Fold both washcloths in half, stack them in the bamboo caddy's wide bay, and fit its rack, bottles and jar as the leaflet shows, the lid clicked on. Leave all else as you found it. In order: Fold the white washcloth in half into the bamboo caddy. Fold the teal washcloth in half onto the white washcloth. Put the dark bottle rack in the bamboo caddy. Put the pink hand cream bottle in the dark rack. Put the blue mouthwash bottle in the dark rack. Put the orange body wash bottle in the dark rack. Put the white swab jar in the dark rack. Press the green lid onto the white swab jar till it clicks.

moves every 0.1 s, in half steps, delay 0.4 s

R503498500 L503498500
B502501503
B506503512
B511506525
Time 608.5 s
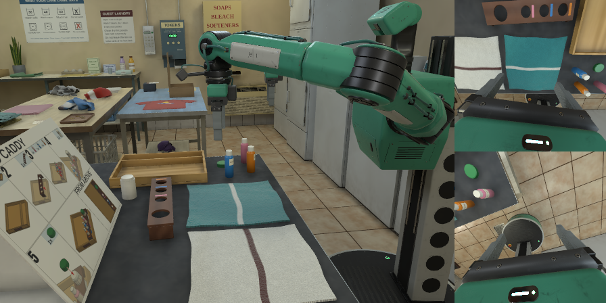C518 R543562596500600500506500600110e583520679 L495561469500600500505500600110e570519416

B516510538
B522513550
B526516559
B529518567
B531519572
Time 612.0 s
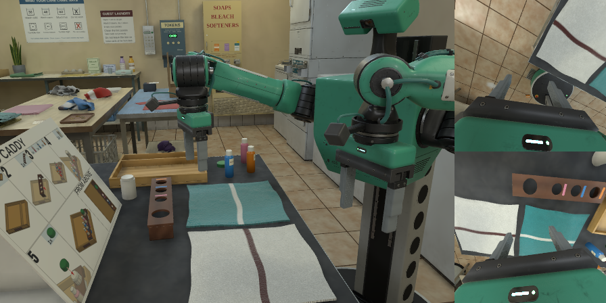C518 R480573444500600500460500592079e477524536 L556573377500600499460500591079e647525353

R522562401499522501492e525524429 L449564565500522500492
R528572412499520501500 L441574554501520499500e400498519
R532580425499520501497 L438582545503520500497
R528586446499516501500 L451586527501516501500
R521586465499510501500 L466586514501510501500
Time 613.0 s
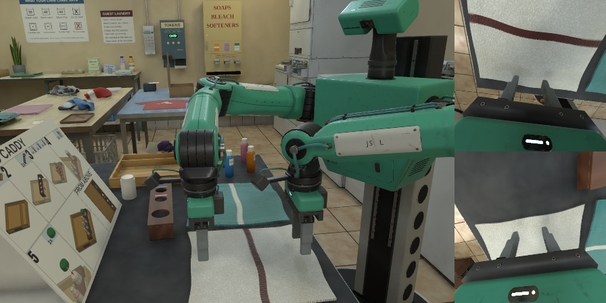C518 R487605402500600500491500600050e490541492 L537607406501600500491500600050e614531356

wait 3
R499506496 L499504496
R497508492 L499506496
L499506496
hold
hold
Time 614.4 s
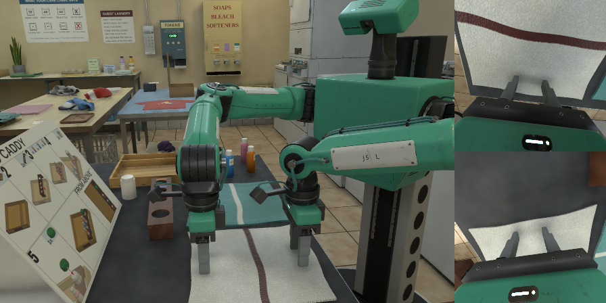C518 R487610402500600500492500600050e490545490 L537612406500600500491500600050e613535356

R494512500 L497510500
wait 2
R497512500501500501490 L499510499500500500490
R497512500501500501490 L500510500500500500490
R500512500503500500490 L501510499500500500490
R500512497501500499490 L503510497501500501490
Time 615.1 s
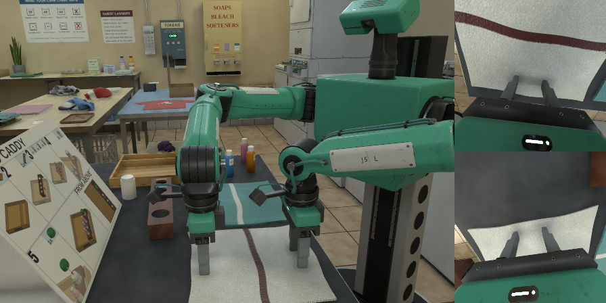C518 R487611402500600499492501600050e490545491 L537613406500600500491500600050e612535356

R501512499501500499490 L504510496500500500490
R503512497500500500490 L506510497500500500490
R504512496501500501490 L506510497501500499490
R504512496503500500490 L506510497501500499490
R504512496501500499490 L506510497500500497490
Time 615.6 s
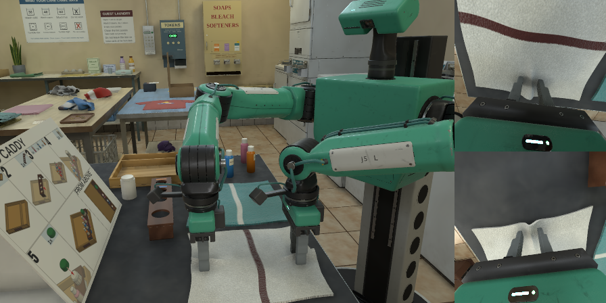C518 R487611403500600499492501600029e490545491 L537613407499600500491500600029e612535356

R501512496501500499493 L504510496499500499493
R501512496500498500494 L504510496500500497494
L504510496501500499500
hold
R501508496501500499500 L503506497
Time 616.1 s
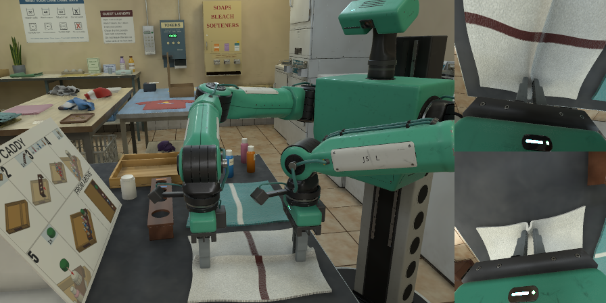C518 R488611403500600500492500600008e490545491 L537613407499600500491500600005e613535356

R501490496 L503488497500500497490
R501466496 L504462496
R499434496 L503430497e504452510
R499406496 L501406499e506442514
R499394496 L501394499e504442516
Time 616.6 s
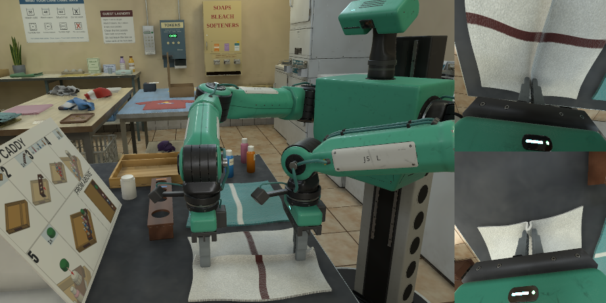C518 R488610402500600500492500600007e490545491 L537612407499600500491500600004e613536356

R497394494500500500490 L501396499e503446517
R496394493 L500396497e503444520
R496396493 L500396497e500444523
R497392494 L500392497e499444524
R499394493 L500394497e497446525
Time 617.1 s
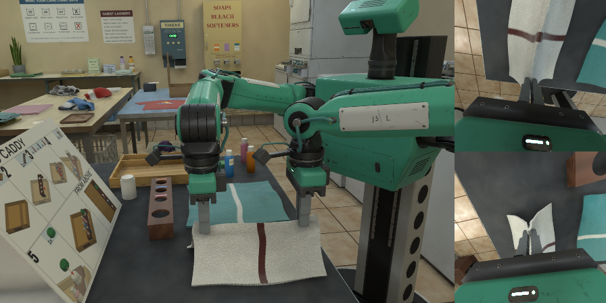C518 R488588402500600500492500600005e491535492 L538590406500600500491500600004e617526357

R496398493501500501500 L500398497e494446528
R496404493 L500404497
R497424494 L500424497500502500500
R497450494 L500452497
R496476493 L500476497
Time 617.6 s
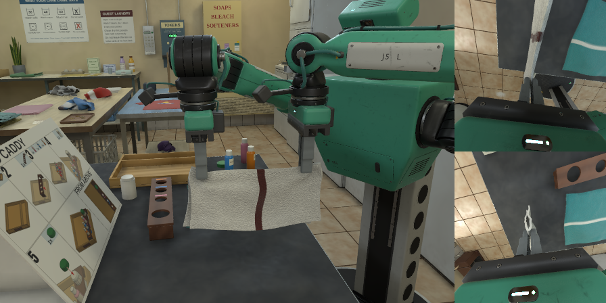C518 R488560402500600500492500600004e497522490 L538561406500600500491500600004e620515361

hold
hold
hold
hold
B499499501
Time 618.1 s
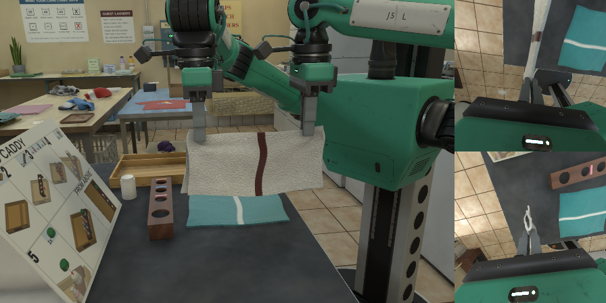C518 R489544402500600500491500600004e504515486 L538546406499600500492500600004e620508364

B496497505
B491492511
B486487517
B482482522
B477478527
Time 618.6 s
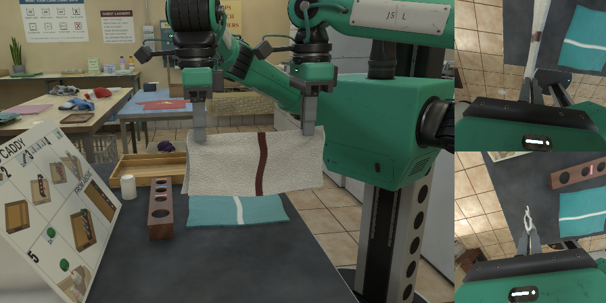C518 R489544402500600500491500600004e504515486 L538546406499600500492500600004e620508364

B472474533
B468470539
B463464545
B460461550
B459460552
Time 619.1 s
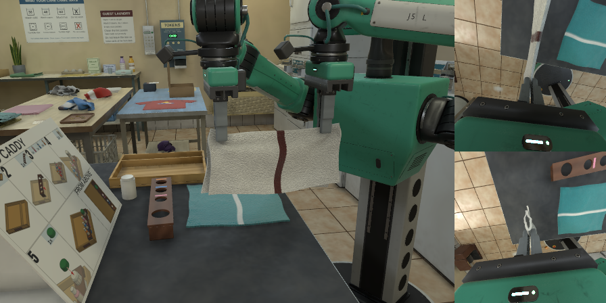C518 R500544404500600500484500599004e508515490 L548546412500600500484500599004e632508375

B456458555
B453454557
B451451561
B449449564
B448449565
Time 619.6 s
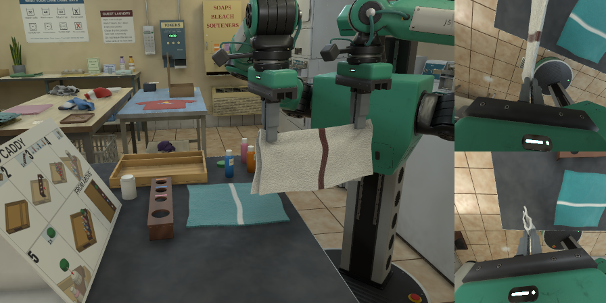C518 R523546410500600501467499594004e514514499 L570547427500600501467499594004e657507406

B447448566
B447447567
B446446567
B447447566
B448449565
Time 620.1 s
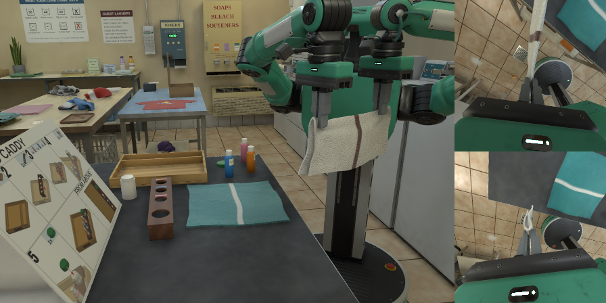C518 R552545429500600501446500584004e521513513 L593546456499600500447500585004e682506453

B449449564
B452452560
B453454558
B456457555
B459460551
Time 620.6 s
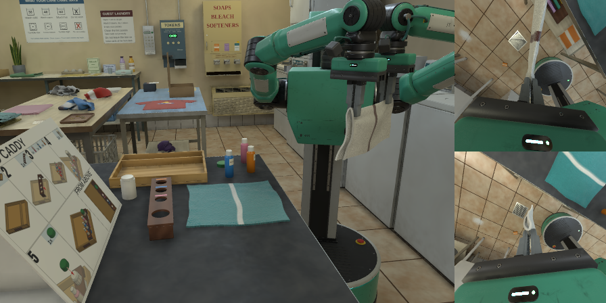C518 R577545454500600500428500569004e527513528 L611546490500600500428500569004e698506509

B462463548
B465467542
B469471537
B473475532
B479480527
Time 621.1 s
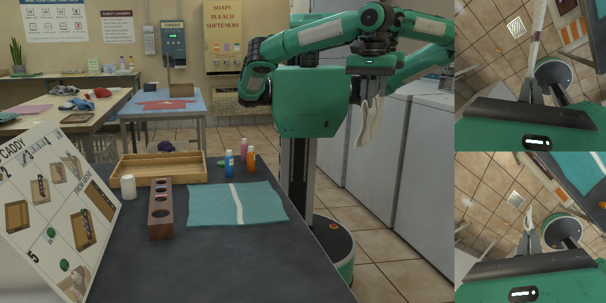C518 R593545478500600500415500553004e529513541 L618546521500600499415500553004e700506558

B483484521
B488488515
B492493509
B497496503
B500493500
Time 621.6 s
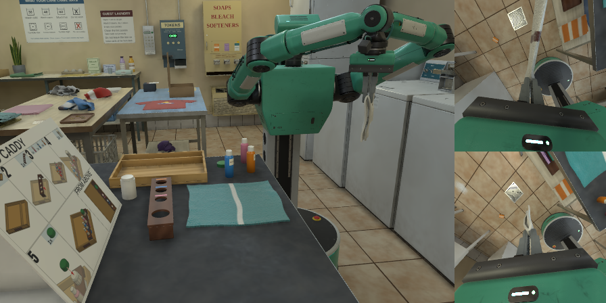C518 R600544495500600500409500542004e529513550 L620546540500600499410500543004e696506589

B501485500
B501474500
B501463500
B501454500
B501447499
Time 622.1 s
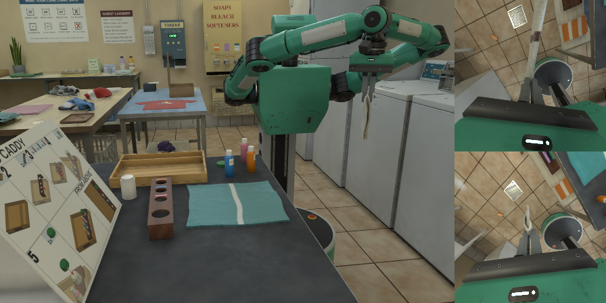C518 R600545497499600500408499540004e528513552 L619546543499600499409500541004e693506596

B501440499
B502436500
B502431500
B501430499
B501430499
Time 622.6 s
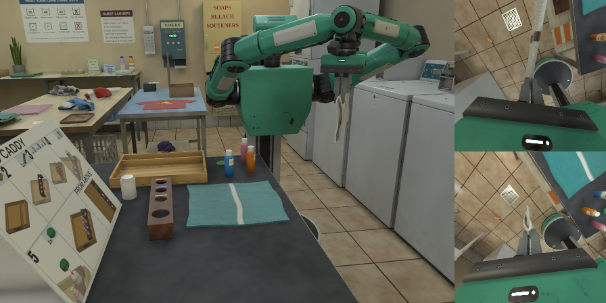C518 R577545494500600500408500540004e507513549 L596546539500600499409500541004e673506592

B502432500
B502433500
B501439499
B501444500
B501452500
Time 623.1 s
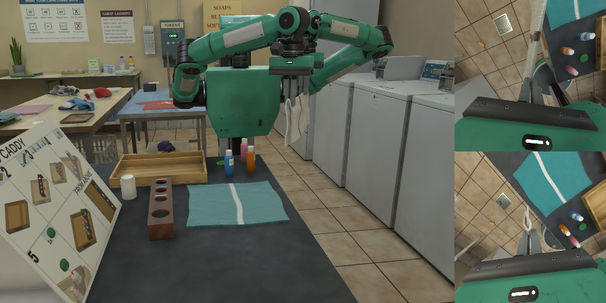C518 R540545488500600500409500540004e472513543 L560546534500600499409500541004e638506587

B501461500
B501470500
B501480500
hold
hold
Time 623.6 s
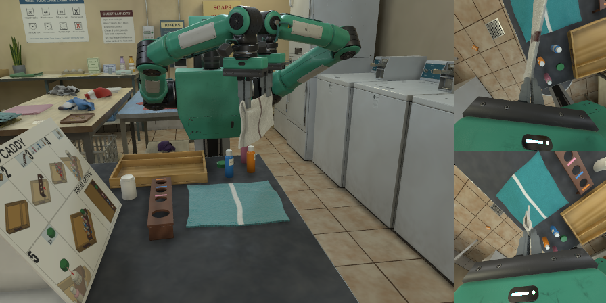C518 R511545483500600500409500540004e441513538 L530546529500600499409500541004e607506582

hold
hold
hold
hold
hold
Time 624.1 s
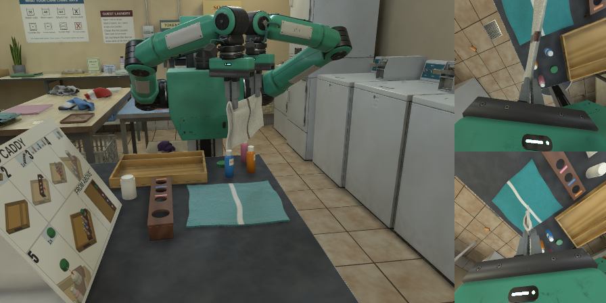C518 R505545482500600500409500540004e432513537 L524546528500600500409500541004e598506580

hold
R497498503500500500500 L499498501500500500500
R497498503
hold
R496500501 L497500503
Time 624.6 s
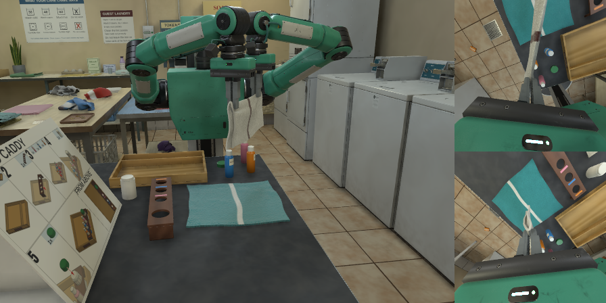C518 R505545482500600500409500540004e433513537 L524546528500600499409500541004e599506580

R480500506500504500500 L490500501500504500500
R458500509500512500500 L479500501500512500500
R426498514499522499500 L462500499500520500500
R405498521500528500500 L449500497500528500500
R393498526500532500500 L443500494501532499500
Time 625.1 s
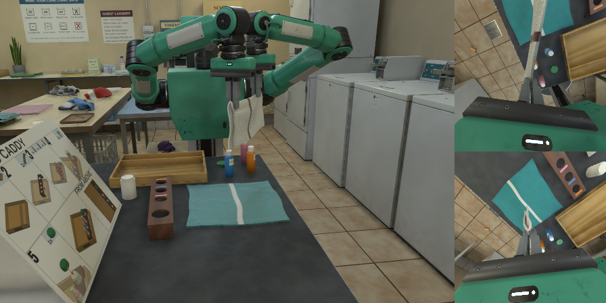C518 R505545482500600501409500541004e433513537 L524546528500600499409500541004e599506580

R391500527500534500500 L443502494499534499500e456498468
R391500530500536500500 L442502493500536500500e453498468
R391500533501536501500 L439502490500536500500
R393502534500536503500e398494528 L436504487500536500500
R395506534501538501500e402498533 L435506489500536500500
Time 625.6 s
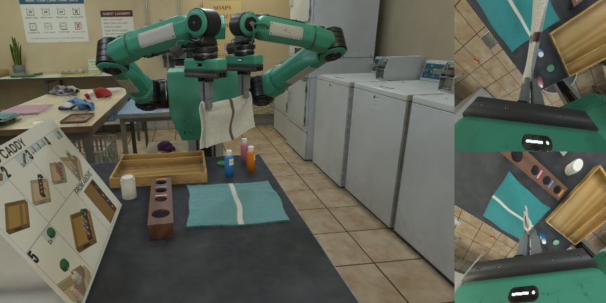C518 R484545487500600500420500560004e410511536 L513547526500600500421500561004e592507574

R395506537501538501500e404504537 L434508487500536500500
R397510538501536501500e407510540 L434512485499536501500
R398516540500538503500 L431518482499536501500
R400522541499538501500 L428524482500536500500
R404532540500536500500 L428534482500536500500
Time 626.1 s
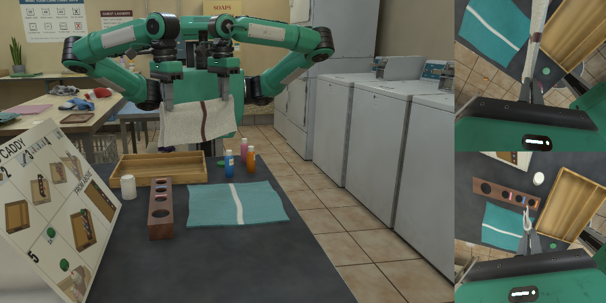C518 R456547494500600500443500583004e381510542 L496548523500600500444500583004e579507565

R410540540501536501500 L428544482499536501500e435526469
R425556535501532501500 L436558485499530501500
R442568530501524501500e443538534 L450568487499524501500
R463564520501514501500e465528521 L470566490499516501500
R484548510499508501500 L487552496
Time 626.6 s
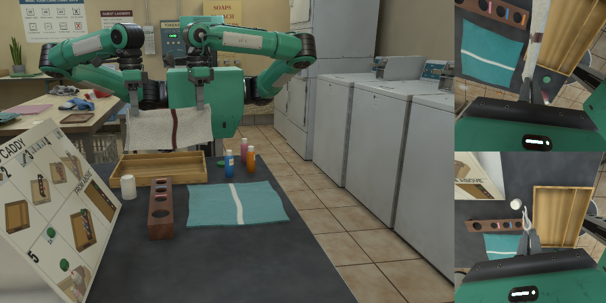C518 R430553504500600500473500596004e356515554 L477555517500600500474500597004e563511556

R497528506499504501500 L499530501
hold
hold
hold
L501498501499502499500
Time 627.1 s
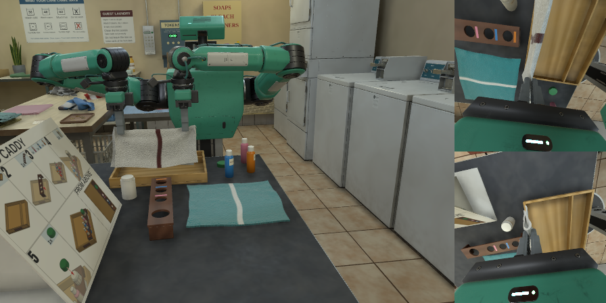C518 R418569509499600500489500599004e343523562 L467570514500600500489500599004e553519550

hold
R500496503
R499492507
hold
hold
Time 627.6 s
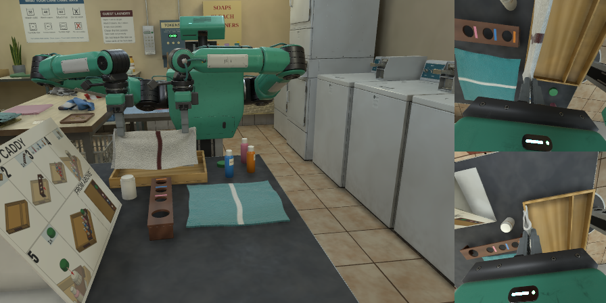C518 R418569509499600500489499599004e343524562 L467571514500600499490501599004e553520550

hold
hold
hold
hold
R503516503 L503514503
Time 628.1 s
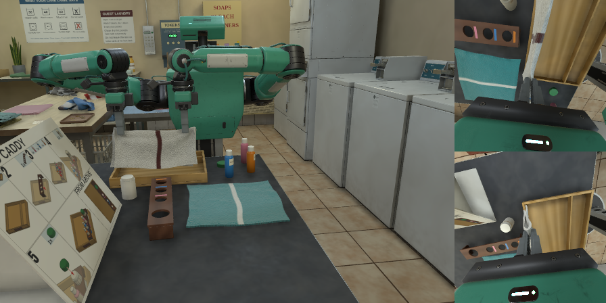C518 R418569510499600500489499599004e342524563 L467571514500600499490501599004e553520550

R506536503 L506532503
R504554507500502500500 L504548507
R504560516 L503554517e507524493
R500556534 L500554534e508518494
R499546549 L499546549e510516496
